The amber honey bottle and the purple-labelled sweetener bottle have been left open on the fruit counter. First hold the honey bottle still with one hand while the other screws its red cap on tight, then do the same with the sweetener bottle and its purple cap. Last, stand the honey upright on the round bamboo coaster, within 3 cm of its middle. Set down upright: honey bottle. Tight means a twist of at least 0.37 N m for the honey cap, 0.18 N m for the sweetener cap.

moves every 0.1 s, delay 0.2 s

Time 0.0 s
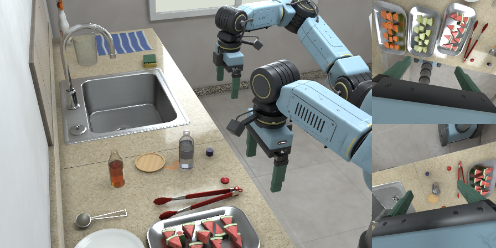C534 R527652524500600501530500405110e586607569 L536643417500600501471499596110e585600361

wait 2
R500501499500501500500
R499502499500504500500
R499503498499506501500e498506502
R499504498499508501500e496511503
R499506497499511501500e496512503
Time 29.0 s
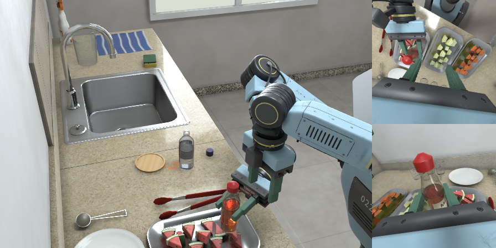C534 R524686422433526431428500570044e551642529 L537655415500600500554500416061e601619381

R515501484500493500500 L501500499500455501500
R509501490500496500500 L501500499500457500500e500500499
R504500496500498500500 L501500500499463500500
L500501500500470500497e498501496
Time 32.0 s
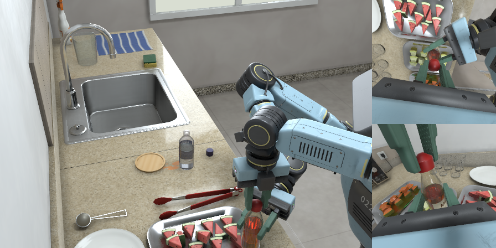C534 R535688411445526421418500557044e548644522 L535668416500600500599500517028e600620380

L500500500500546500500
L500500500500551500500
L500500500500551499500
L500500500500551499500
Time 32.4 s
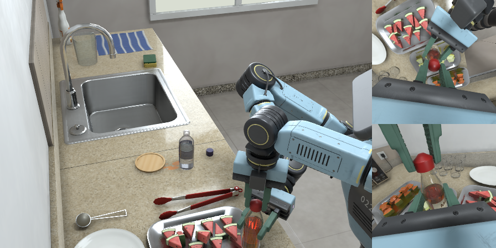C534 R535688411445526421418500557044e548644522 L535668416500600499592500460028e598622376

L500500500501552499500e493507493
L500500500501552499500
L500500500500551499500
L500501500500551499500
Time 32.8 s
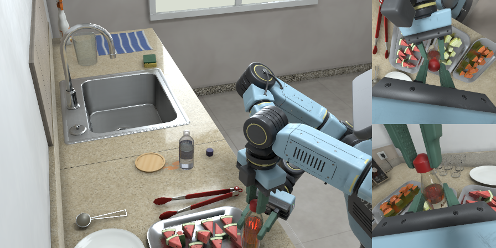C534 R535688411445527421418500557044e548644522 L535668416499600500539500408028e595626373

L501500500500552499500
L501500500500552499500
L501500500500552499500
L500500500500551499500e495507498
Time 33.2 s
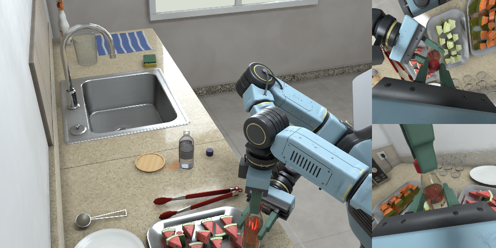C534 R535688411445526421418501557044e548644522 L535668416499600500464500407028e591630370

L500500499500551499500
L501500500500552499500
L500500500499552499500
L500500500499551499500
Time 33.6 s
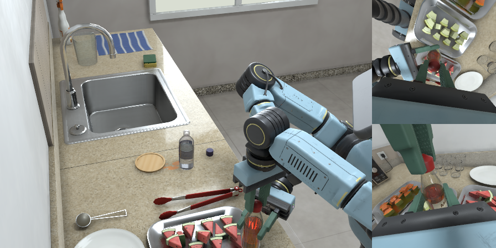C534 R535688411445526421418501557044e548644522 L535668416499600501414500449028e589634368

L500500500499551499500e499501502
L501500499500552499500
L501499499500551500500e501498501
L500500499499549500500e502497502
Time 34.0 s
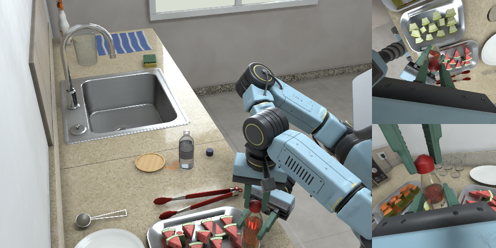C534 R535688411445526421418501557044e547644522 L535668416500600501405499532028e587637367

L500500500499545500500
L500500500499537499500e498501502
L500500499499530499500e501496503
L500500499499522500500
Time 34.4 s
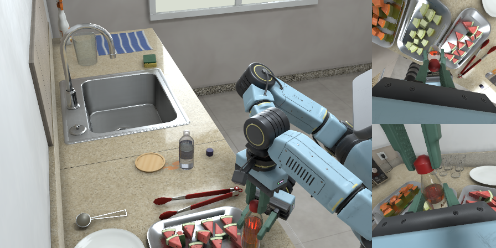C534 R535688411445526421418501557044e547644522 L535668416500600501447499585028e587637367

L501500500499515500500
hold
L500500499498504500500
hold
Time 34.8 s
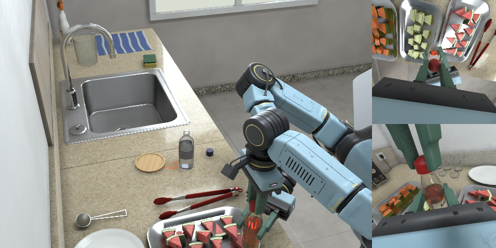C534 R535688411444526422419501558044e547644521 L535668416500600502471498596028e587637367

hold
L500499499499502500519
hold
R500499501500499501500
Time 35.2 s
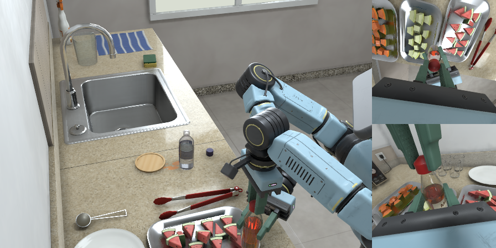C534 R535688411444526422419501558044e547644521 L535668416500600501472499596028e587637367

hold
R499499501 L500500501499500499509
R496499503500502500500 L500497500
R492498508501503500500 L500492500499500500500
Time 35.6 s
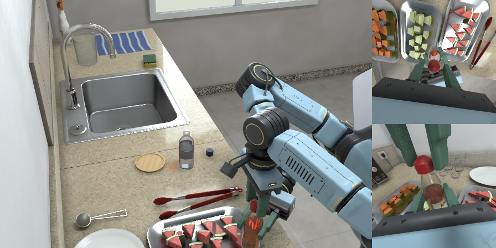C534 R535688411445526420418500557044e547644522 L535668416500600500473500596054e587637367

R485496514501505500500 L501487500499497500500e506489509
R478494522500508500500 L501483500500492500500e509485512
R469493531499512500500 L501481500500484500500e508486512
R461492538498515499500 L501481498499476500500
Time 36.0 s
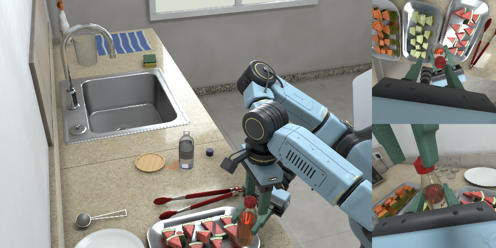C534 R531687415441526423420498560044e549644525 L535665417500600499470501595057e588635370

R460490539500515499500 L500488500500467500500
R460490540500515499500 L500494500500461500500
R460490539500515500500 L500496499500457500500
R460491540500516500500 L500497500500455500500
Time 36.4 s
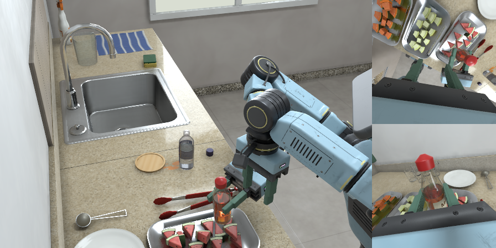C534 R516684428428526436433499574044e553644535 L535658416501600499441501581056e591630374

R461493541500516500500 L500498501500455500500e506492506
R461497540500515500500 L500498500499455500500
R461502540500515500500 L500498500499455500500
R462508539500515500500 L500498500500455500500
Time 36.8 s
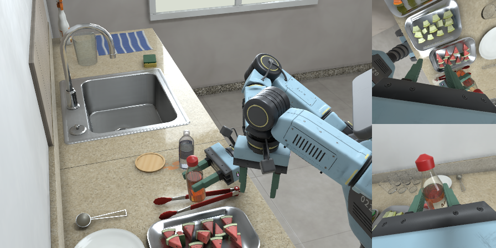C534 R496680447414526456454499589044e557646542 L535657416501600500402501521056e593627376

R463514539500515500500 L500498500500455501500
R464517538500515500500 L500497500500455501500e507492506
R464519538500514500500 L500498501500455500500
R464520538500514500500e493507496 L500498500500455500500
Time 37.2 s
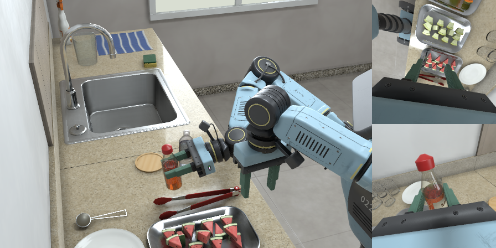C534 R481683461407527473472499596044e556649545 L535656416501600501407501463056e595625378

R465520538500514500500e492500489 L500498500499455500500
R466519537500514501500e491501488 L500497500499455500500
R468520536500514501500 L500498500500455500500
R471521532500512500500 L500498500500455500500
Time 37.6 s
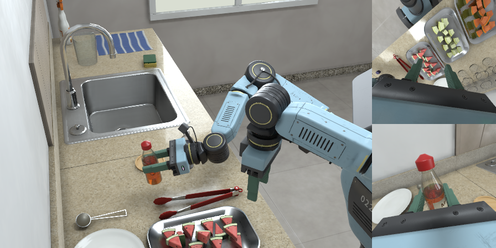C534 R463693479404526496495499600044e553652543 L535655416500600501458501409056e597622381

R477522524500509500500 L500498500500455500500
R483522517500507500500e490504485 L500497500499455500500
R490521510500504500500e492502486 L501498500499455500500
R496517503500502500500 L501498499500455500500e503498503
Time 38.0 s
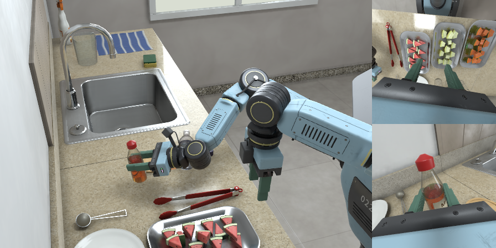C534 R451703491404526512512499599044e549656538 L535654416500600501523501403056e599620383

R500513501 L500498499500455501500e500500498
R500508500 L500498500499456500500
R500505500 L500498500499457500500e499501501
R500504500 L500497500500458500500
